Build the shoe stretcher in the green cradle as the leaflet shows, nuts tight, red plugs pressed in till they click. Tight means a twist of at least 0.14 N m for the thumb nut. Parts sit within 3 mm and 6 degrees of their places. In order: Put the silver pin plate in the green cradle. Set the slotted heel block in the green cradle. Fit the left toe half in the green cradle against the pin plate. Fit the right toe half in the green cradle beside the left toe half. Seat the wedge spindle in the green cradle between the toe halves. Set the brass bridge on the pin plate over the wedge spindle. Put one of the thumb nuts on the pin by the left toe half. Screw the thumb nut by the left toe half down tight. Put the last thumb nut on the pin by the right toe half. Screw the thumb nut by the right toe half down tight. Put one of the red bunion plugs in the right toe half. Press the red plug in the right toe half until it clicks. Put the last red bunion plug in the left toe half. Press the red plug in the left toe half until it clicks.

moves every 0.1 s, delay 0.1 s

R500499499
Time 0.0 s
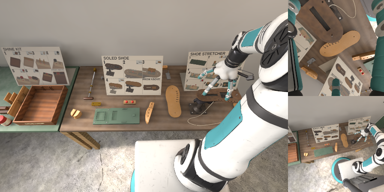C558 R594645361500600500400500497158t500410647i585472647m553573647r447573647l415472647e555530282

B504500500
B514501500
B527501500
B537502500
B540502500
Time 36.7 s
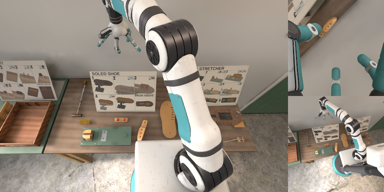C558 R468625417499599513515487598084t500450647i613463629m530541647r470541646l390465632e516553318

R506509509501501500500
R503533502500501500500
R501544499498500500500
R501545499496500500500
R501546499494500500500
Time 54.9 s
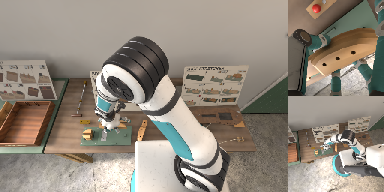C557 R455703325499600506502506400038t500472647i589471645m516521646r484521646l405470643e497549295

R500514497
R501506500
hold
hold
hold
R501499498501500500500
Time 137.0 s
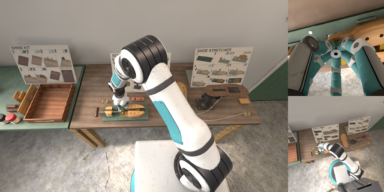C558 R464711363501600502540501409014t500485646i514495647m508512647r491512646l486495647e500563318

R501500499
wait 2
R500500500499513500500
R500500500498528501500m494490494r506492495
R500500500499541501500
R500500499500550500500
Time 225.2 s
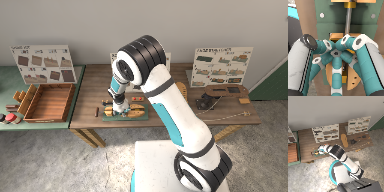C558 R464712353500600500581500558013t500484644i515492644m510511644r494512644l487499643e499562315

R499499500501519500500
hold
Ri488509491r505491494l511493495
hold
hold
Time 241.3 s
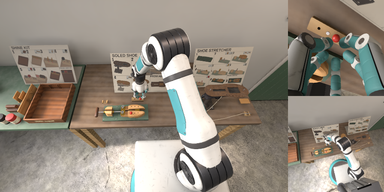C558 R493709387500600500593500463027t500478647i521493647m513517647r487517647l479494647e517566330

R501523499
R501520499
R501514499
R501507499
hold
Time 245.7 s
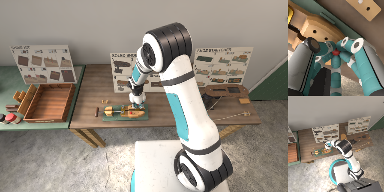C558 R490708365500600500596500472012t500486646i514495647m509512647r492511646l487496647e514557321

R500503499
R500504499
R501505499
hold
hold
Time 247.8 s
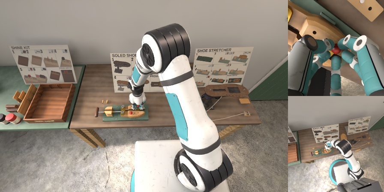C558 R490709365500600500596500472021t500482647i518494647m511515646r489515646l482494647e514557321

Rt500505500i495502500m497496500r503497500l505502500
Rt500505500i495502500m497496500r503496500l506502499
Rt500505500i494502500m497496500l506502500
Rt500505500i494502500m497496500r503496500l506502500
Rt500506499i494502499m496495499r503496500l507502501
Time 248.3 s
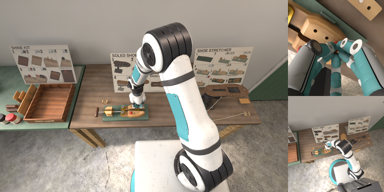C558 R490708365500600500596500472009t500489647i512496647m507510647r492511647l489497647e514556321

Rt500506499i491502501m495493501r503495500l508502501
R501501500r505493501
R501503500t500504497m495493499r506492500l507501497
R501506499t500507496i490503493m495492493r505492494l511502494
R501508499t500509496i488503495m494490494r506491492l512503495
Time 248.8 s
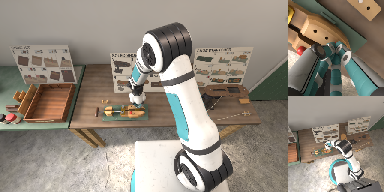C557 R490708365500600500596500472006t500490649i509497651m505509651r493510652l491498651e514557321

R501508499t500509496i488504495
R501509498i489504495m493490495
Rt500511494i485505492m491486492r508488491l516504492
Rt500512494i483504492m491485492r509487491l517504492
Rt500512493i481505490m490484490r510486490l518504490
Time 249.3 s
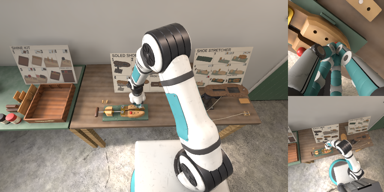C557 R489709366500600501596500472005t500491648i509498651m505509651r493510649l492499651e513557322

Rt500513493i480505490m489483489r510485490l519505490
Rt500513492i479506489m489482488r511484489l521505489
R501507498t500514492i478506488m488481487r512483488l523506488
R501504498t500515491i477506487m487480486r512482487l524506487
R502501498t500516491i475507486m486478485r513481486l525506486
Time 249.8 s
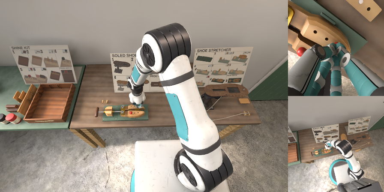C557 R489708365500600500596500472004t500492648i508499651m504509651r494510649l492499651e513557321

R502498498t500516490i475507485m486478484r513481485l525506485
R502490498t500510493i482505489m490484488r509486489l518504490
R501480499t500494499i500499496m503501497r500499495l499498497
R501466499t500483499i515494498m511512497r491512499l484493497
R501455499t500483500i519494497m510511497r490513499l481493497
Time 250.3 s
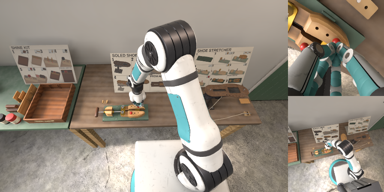C558 R490702365500600500596500472007t500489648i509497650m505509649r493510647l492498650e515554318

R501448499t500486500m510513498
R501446499t500493499i510497498l489497499
R501451499t500497499
R501458499
R501468500
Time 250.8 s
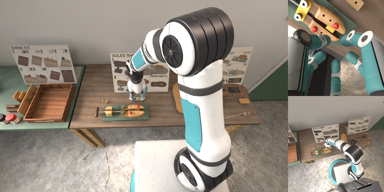C558 R490676365500600501596500472039t500472646i526492646m516522646r483522647l474492647e523540304

R501477500
R501487499
hold
hold
hold
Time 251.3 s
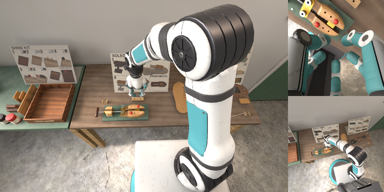C558 R490668365500600500596500472040t500472646i526492646m516523646r483523647l473492647e526537298

hold
hold
hold
hold
hold
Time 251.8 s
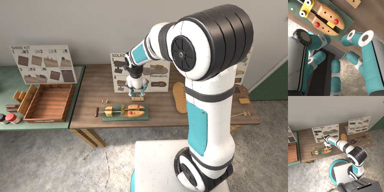C558 R490668365500600500596500472040t500472646i526492646m516523646r483523647l473492647e526537298

hold
hold
hold
hold
hold
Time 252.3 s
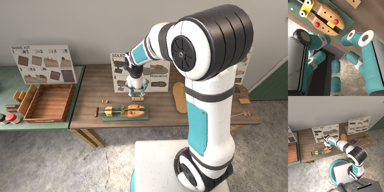C558 R490668365500600500596500472040t500472646i526492646m516523646r483523647l473492647e526537298

done
